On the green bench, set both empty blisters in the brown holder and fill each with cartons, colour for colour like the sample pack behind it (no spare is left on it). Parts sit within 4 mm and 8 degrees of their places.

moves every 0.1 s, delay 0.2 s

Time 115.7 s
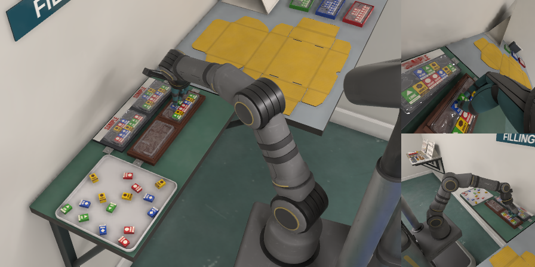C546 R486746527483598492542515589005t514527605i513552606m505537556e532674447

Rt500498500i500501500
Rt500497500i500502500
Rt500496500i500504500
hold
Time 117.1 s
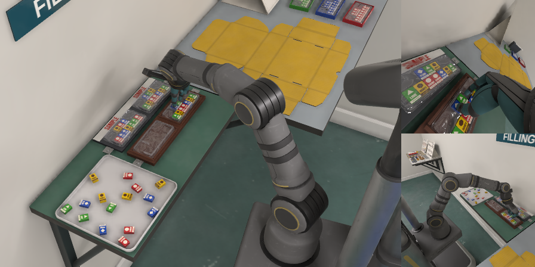C546 R486746527483598492542515589012t513522605i513558606m506536562e532674447

R497486492501499499500
R493490482501498498500
R487493466501497498500
R481495451501496497500
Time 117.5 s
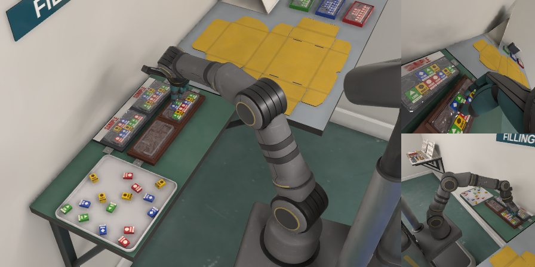C546 R485742524484598492541514590012t513522605i513558606m506536562e533673445

R476497438501495496500
R473499429502494496500
R471499425502494496500
R471499424502494496500
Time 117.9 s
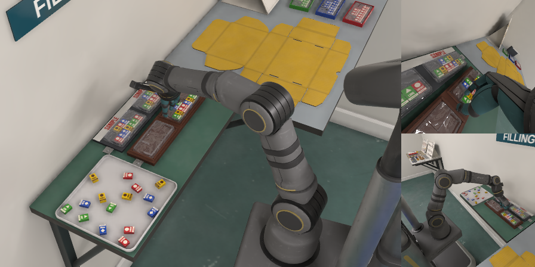C546 R478741505488599494537510592012t513522605i513558606m506536562e536669436

R470500423502494495500
R471500423502494495500
R471500423502494496500e491502489
R471501425502494496500
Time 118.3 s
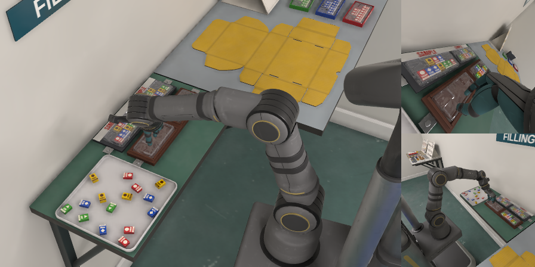C546 R468740477494600497530505595012t513522605i513558606m506536562e536668429

R474506432502495496500
R477511440501495497500
R483513455501496497500
R488512469
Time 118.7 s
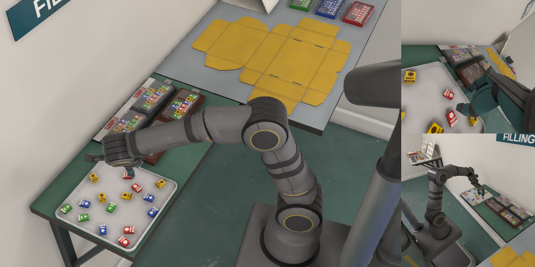C546 R459742452498600499524501597012t513522605i513558606m506536562e531670426

R493508483
hold
hold
hold
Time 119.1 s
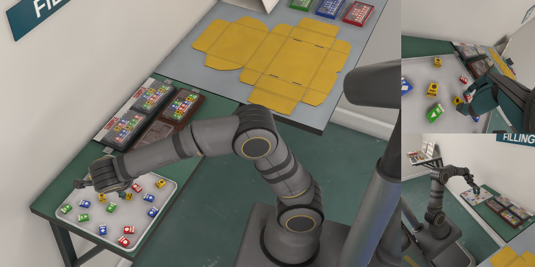C546 R456745444500600500522500598012t513522605i513558606m506536562e527672424

R500500501
hold
hold
R500500501
R500500502
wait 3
R501505500500499500500
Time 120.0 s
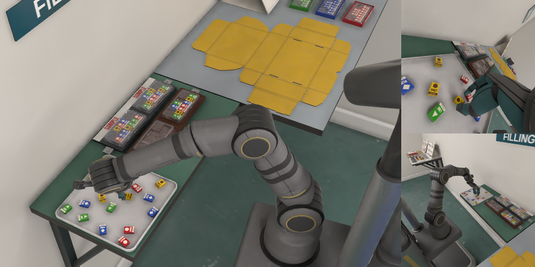C546 R456746444500600500522500598012t513522605i513558606m506536562e527672424

R501509500
R501511500
R500509500
R500506500
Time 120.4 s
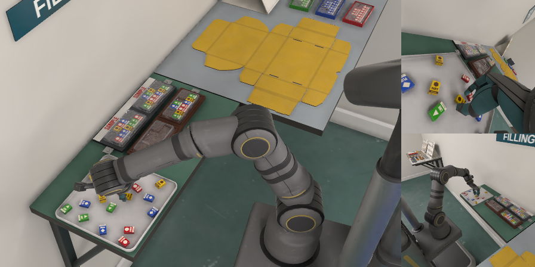C546 R457748444500600500521500598012t513522605i513558606m506536562e526672424

hold
hold
Rt500504500i500496500
Rt499506500i500494500
Ri500493500
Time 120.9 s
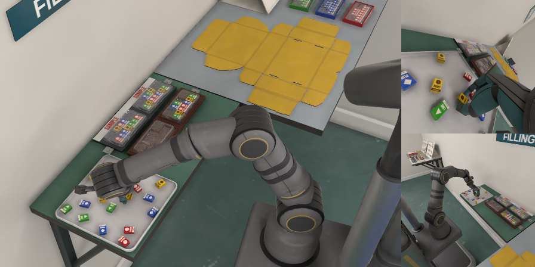C546 R456749444500600500521500598012t513522605i513557606m506536562e526672424

Rt499505500i500493500
Rt501505498i501493498
Rt501506498i501492497m500500498
Ri501494497m500500497
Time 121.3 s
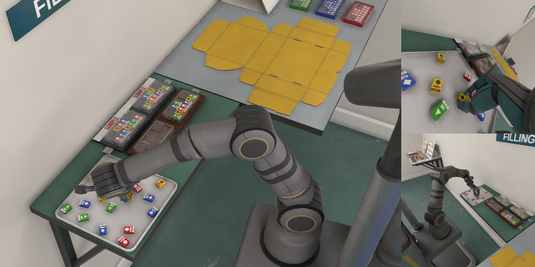C546 R457749444500600500521500598005t512527605i513553607m506536562e526672424

R500500501
R500500501m500500497
hold
hold
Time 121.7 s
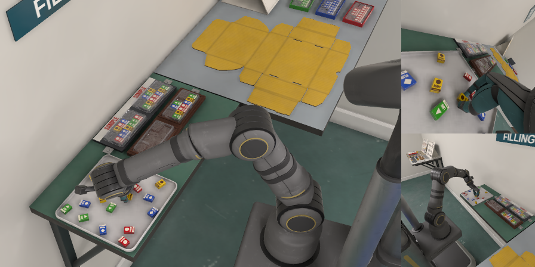C546 R457750444500600500521500598004t513527604i513552605m506536559e526672424

R500493501m500500498
R500486502
R503481508501501500500
R506480517502502501500
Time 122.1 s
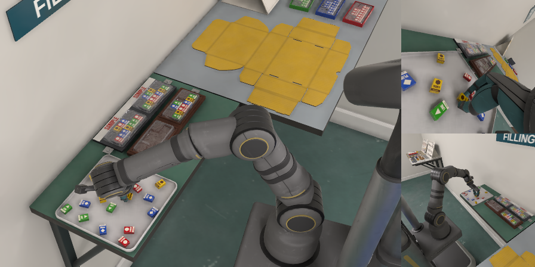C546 R457748444500600500521500598004t513527604i513552605m506537556e527672424

R512482531503503502500
R517485544503504503500
R522490556504505504500
R525495563505506504500
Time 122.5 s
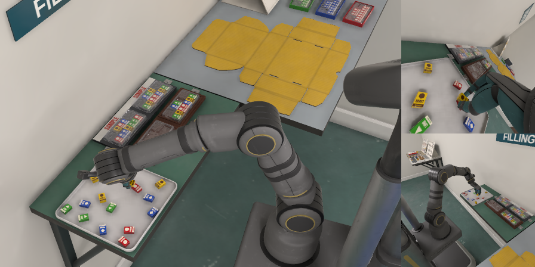C546 R460741453498600503524498597004t513527604i513552605m506537556e532670425

R526499567506506504500
R527500568506507504500
R526500568506507504500
R527499568506507504500
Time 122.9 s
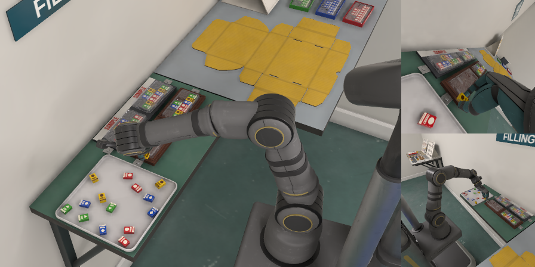C546 R468740476493599509531494595004t513527604i513552605m506537556e537668428

R526500568506506504500
R527500568507506504500
R526500568507506504500
R526501567507507504500
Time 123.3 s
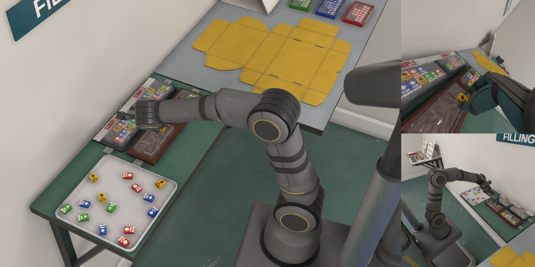C546 R477740501489598516539489591004t513527604i513552605m506537556e537668432

R524504562506506504500
R521506554506505503500
R515506541504504503500
R510505528503503502500
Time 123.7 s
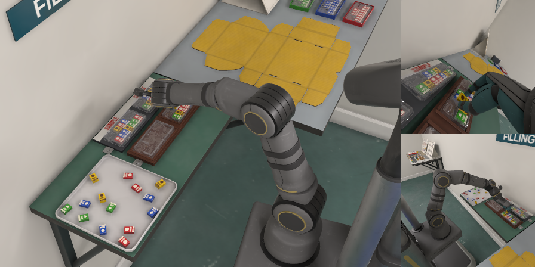C546 R485741523487596524546485587004t513527604i513552605m506537556e534670438

R505504515
R503502507
R500500502501500500500
hold
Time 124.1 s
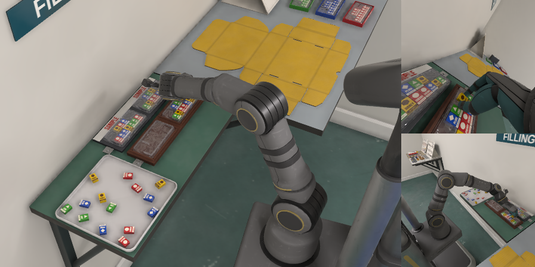C546 R488743531486595527549483586004t513527604i513552605m506537556e532672441

hold
R500502499499499501500
R500505499498499502500
R500506499
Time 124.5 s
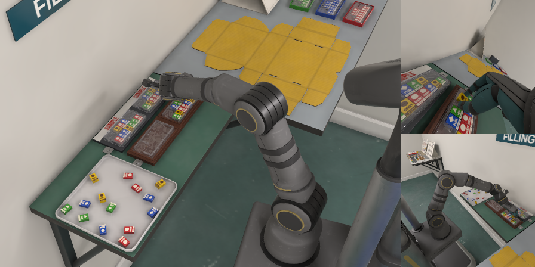C546 R488743531485595527549483586004t513527604i513552605m506537556e532672441

hold
R500502498
R501501497499500499500
R501501498493499498500
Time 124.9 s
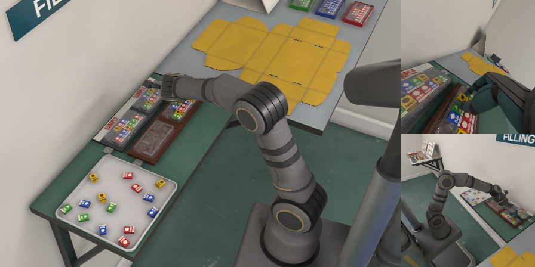C546 R488744530484595526549485586004t513527604i513552605m506537556e533672441

R500501502486498496500
R498501505481498493500
R497501505481498492500t500504499i501496500
R498500503486498494500t500502500i500499500
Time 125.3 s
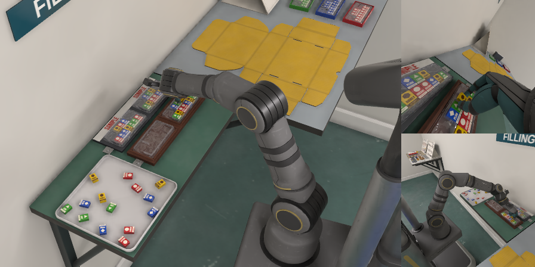C546 R488745530488598513547494588004t513527604i513552605m506537556e532673444

R499500501t500499500i500501500
Rt500499500
Rt500498500i500502500
Rt500498500i500503500
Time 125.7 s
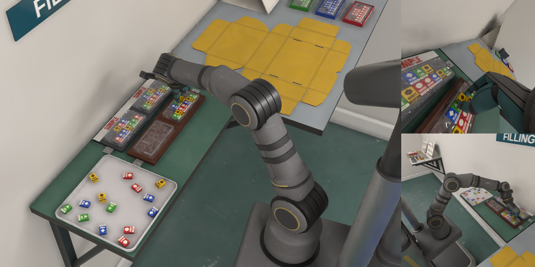C546 R487745530494600501545502589006t513526605i513553605m506537556e530676448

Rt500497500i500504500
hold
Ri499504500
Ri499504500
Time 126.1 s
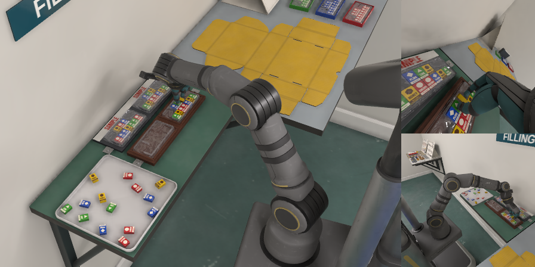C546 R487745530494600501545502589010t513523605i513555605m506537556e530676448

hold
hold
hold
R500493501
R500488500t500504500i500501501m500500506
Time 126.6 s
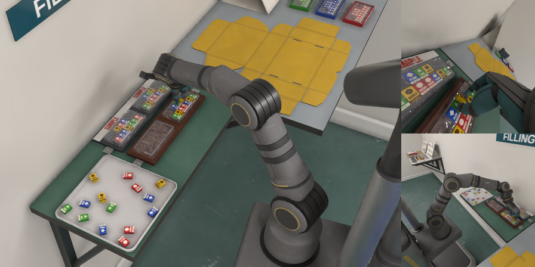C546 R487745530493600501545502589011t513523605i513557605m506537556e530676448

R499488498501500501500t500506500i500497501
R497493495503500503500i500496500
R495497490505500506500t500505500i501494500
R493499487506499508500t500505500i501493500
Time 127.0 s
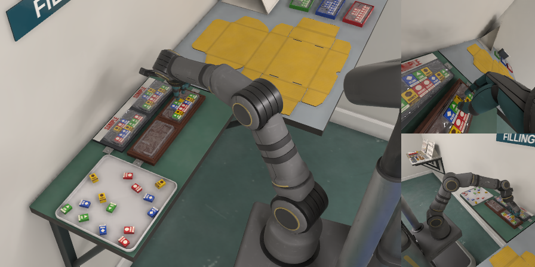C546 R487742529492600502545502589006t513527605i512556606m506536561e531675447

R494499488505499507500t500505500
R495500491504499506500t500505500i501494500
R497500495t500505500i501494500
Ri501494500
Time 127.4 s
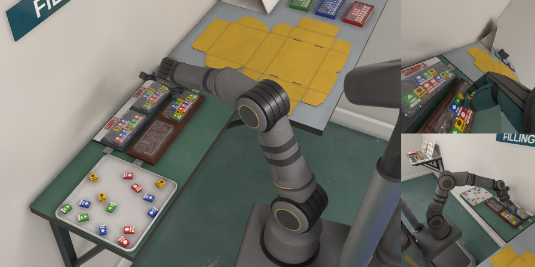C546 R485741526484598508544500590000t513533605i514549606m506536562e534672442

Rt500502499i500496499
Rt500507498i500492498m500500499
R500505500t500506498m500500498
R500509501i501496499
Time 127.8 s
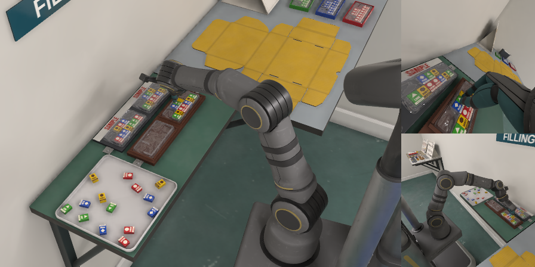C546 R484741525482598509544500590000t513535605i514544606m506537562e535671442

R500510501t501505499m500500498
R500507501i501497499
R500504500t500504499
Rt500503498i500498499m500500501
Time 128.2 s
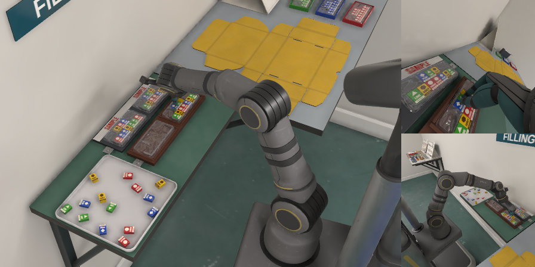C546 R484744525482598509544500590000t513535605i514544606m506537559e534672442

hold
hold
Ri500498499
Rt501506498i501498499
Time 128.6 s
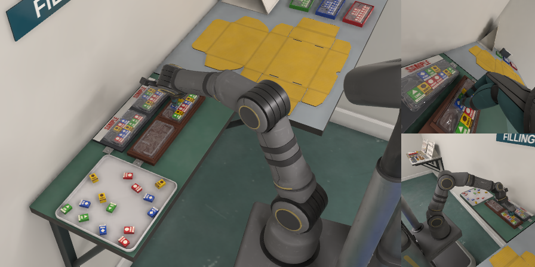C546 R484745525482598509544500590000t512534605i515543605m506537560e534672442

Rt501505499i501499500m500500499
Rt500504499i501500500
Rt500505498i500499499m499500500
R501500502t500505498i500497499m500500499
R501500503i500498499m500500499
R502500504
R502500504m500500499
R502500504t500503499i500501500
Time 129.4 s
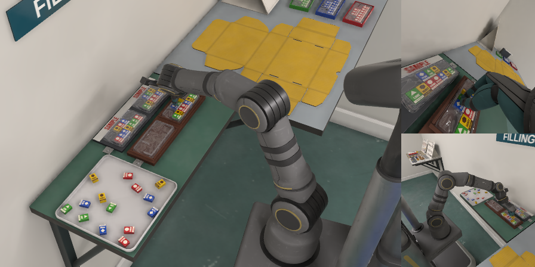C546 R485745526482598509544500590000t512534604i515542605m505537559e534672443

R502500504m500500501
hold
hold
hold
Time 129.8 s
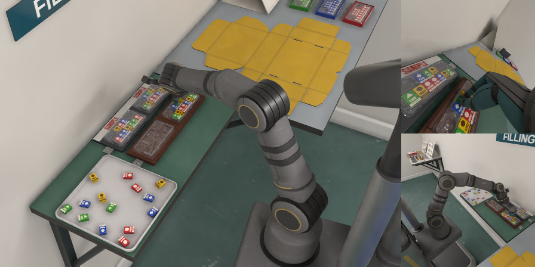C546 R485745527482598509544500590000t512533605i515542605m505537559e534672443

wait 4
R499498499
R499492499
R500487500
R506488505t500499499i500505501m500500501
R511493510t500491500i499513502m500500502
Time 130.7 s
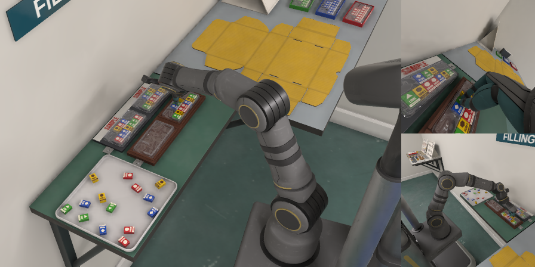C546 R485743527482598509544500590000t512533604i515542605m505537559e534672443

R510498510t500486500i498519502m500500503
R506499506i498515500
hold
Rt501498500i500503498
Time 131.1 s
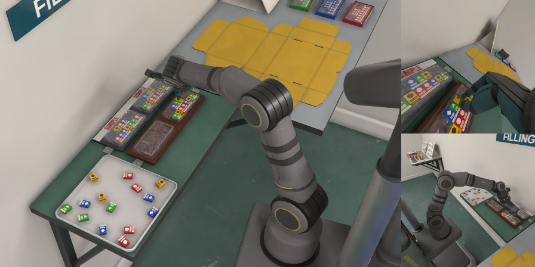C546 R488741530482598509544500590008t512524604i514553608m505536562e535672443

Ri500501499
hold
Rt500501500
Ri499500500
hold
R500501500501500500500
R499503500504501498500
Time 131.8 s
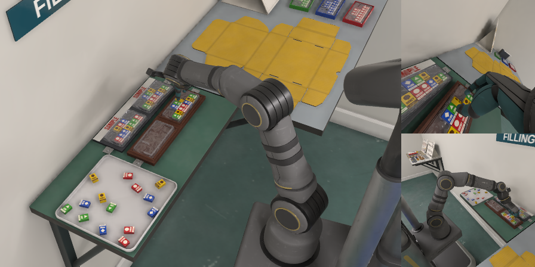C546 R489741530482598509544500590014t513521604i513558606m505537562e535671443

R499505500507501496500e498501500
R498506500508501495500t500501500e496502500
R499507501506500497500
R498507501
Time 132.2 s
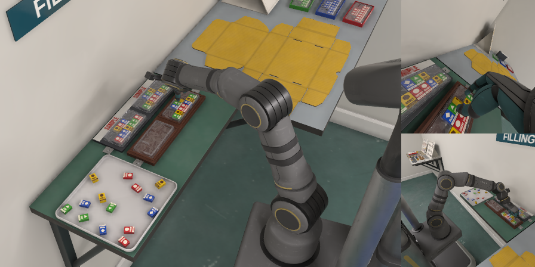C546 R489742530486598515545493589014t513521604i512558606m505537562e535672443

R499506502
R500504502
R500502502
R500501502
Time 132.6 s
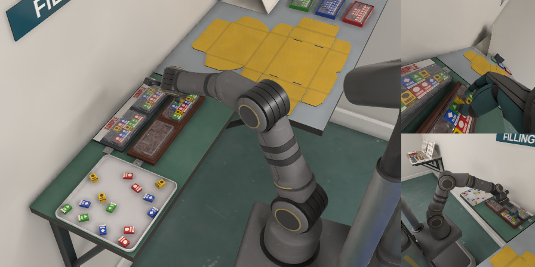C546 R488744530487597518544490589013t513522604i512558606m505537562e534672443

R500501502
R500501502
R500501503
hold
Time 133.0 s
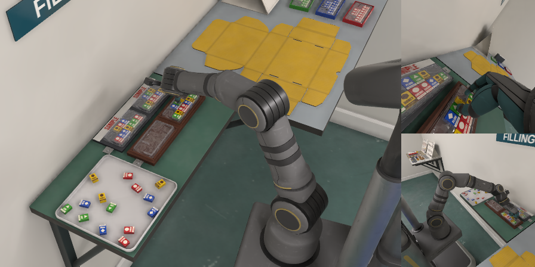C546 R488745531487597518544490589013t513522604i512558606m505537562e533673444

R500501503
hold
R499501502
R499501502
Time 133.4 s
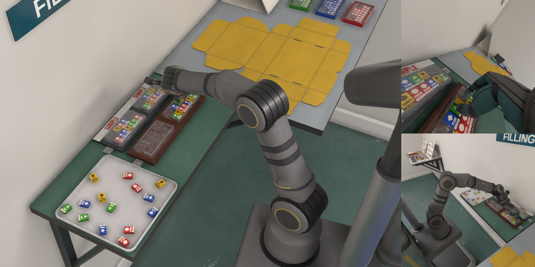C546 R488745532486597518544490589013t513522604i512558606m505537562e533673444

R499501503
R500501502
hold
hold
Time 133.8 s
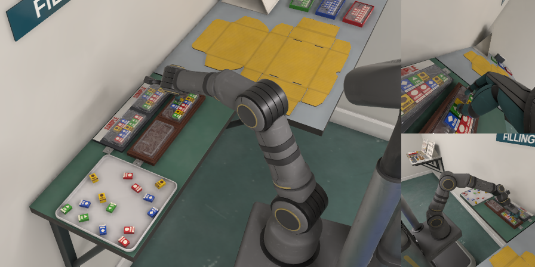C546 R488745532486597518544490589013t512522604i512558606m505537562e533673444

hold
hold
Rt500499501
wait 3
Rt500499500
hold
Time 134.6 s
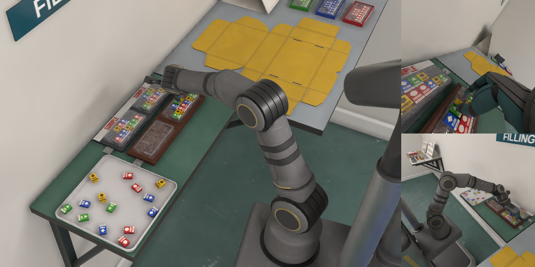C546 R488744532486597518544490589013t513521605i512558606m505537562e533673444

hold
hold
hold
hold
hold
Rt500499499
hold
hold
hold
hold
Rt500500501
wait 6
Rt499499500
hold
hold
hold
hold
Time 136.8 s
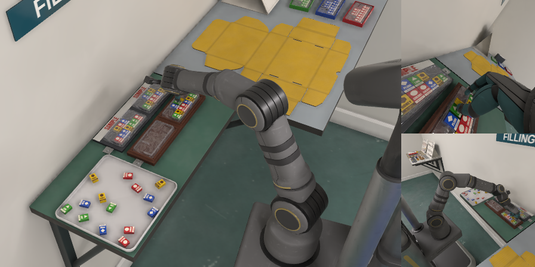C546 R488744532486597518544490589013t513522605i512558606m505537562e533673444

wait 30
Rt500499501
hold
hold
hold
R499501500
R499501499
R499501498t499499500
R500501497
R500501497t499498499
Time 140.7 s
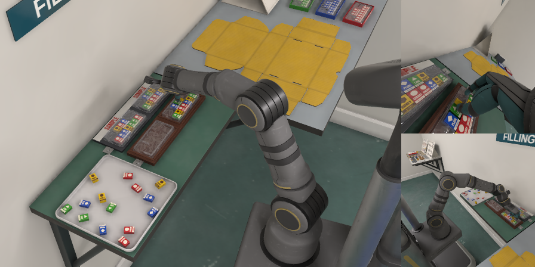C546 R488744532486597518544490589013t513522605i512558606m505537562e533673444

hold
R499501499
R499500500
R500497500
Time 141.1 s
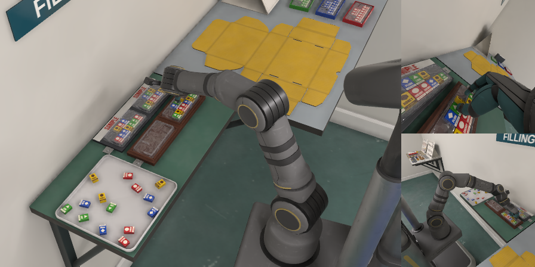C546 R488745531487597518544490589013t513522604i512558606m505537562e533673444

R500494501
R501491503t500499501
R501491505t500501501
R502493505
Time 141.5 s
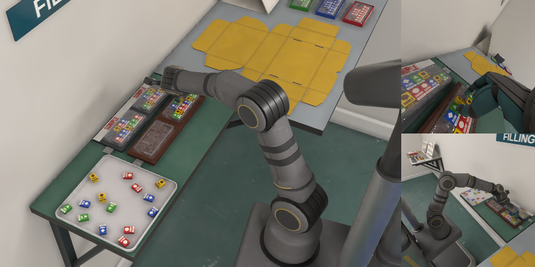C546 R488744531487597518544490589014t512521604i512558606m505537562e534672444

hold
R501499502
hold
hold
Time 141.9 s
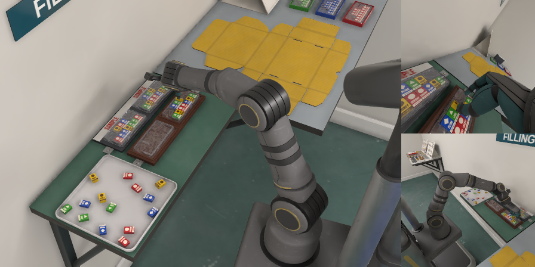C546 R489741532487597518544490589013t512522605i512558606m505537562e534672444

hold
R497503499
R496506498
R496507499
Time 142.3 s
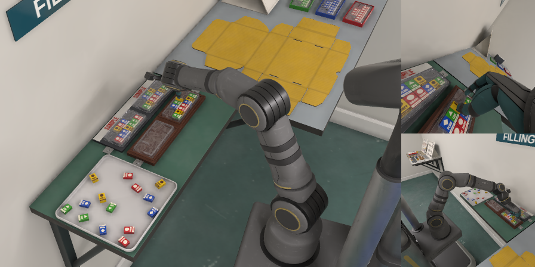C546 R489742533487597518544490589013t512522605i512558606m505537562e534672444

R498506500
R500504502
R502502502
R503501502
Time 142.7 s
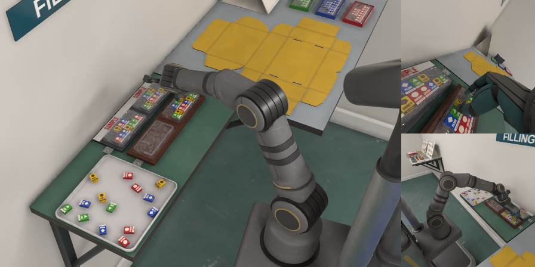C546 R488744532487597518544490589013t512522605i512558606m505537562e533673444

R503500502
R503500502
Rt500500499
hold
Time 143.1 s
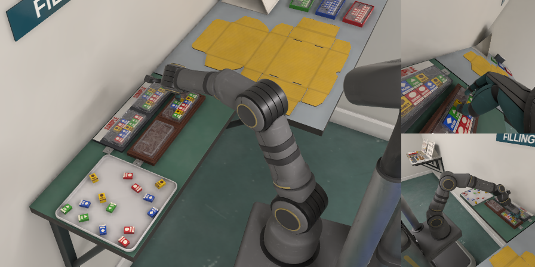C546 R488744533487597518544490589014t512521605i512558606m505537562e533673445

hold
R500497501t500502499
R500494502
R501493504t500502500
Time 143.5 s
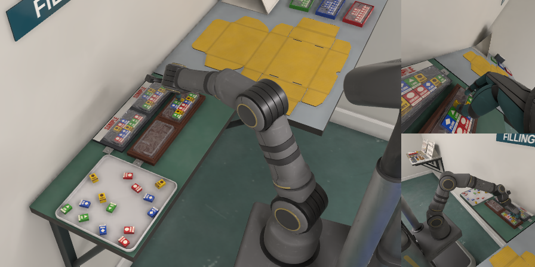C546 R489744533487597518544490589014t513520604i512558606m505537562e533673444

R502495505
Rt500500501
hold
hold
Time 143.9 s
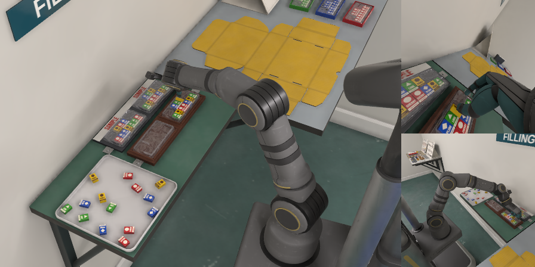C546 R489742535487597518544490589013t513522604i512558606m505537562e534673445

hold
R497500495
R495500491
R495503491
R496505494
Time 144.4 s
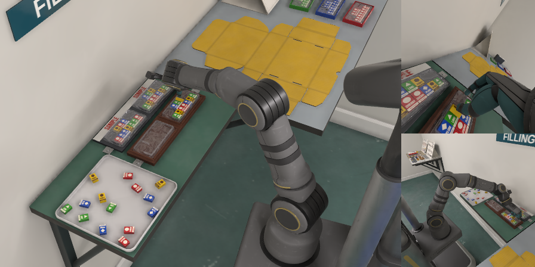C546 R489742533487597518544490589013t513522605i512558606m505537562e534673444

R499506498
R500504501
R501502503
R501501503
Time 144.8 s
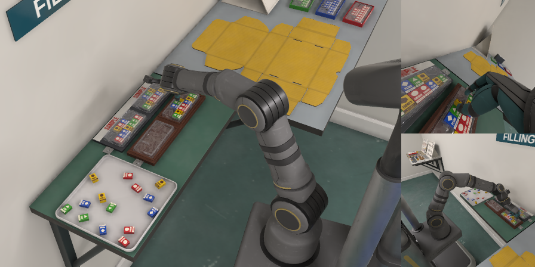C546 R488744532487597518544490589013t513522605i512558606m505537562e533673444

R501501502
hold
hold
hold
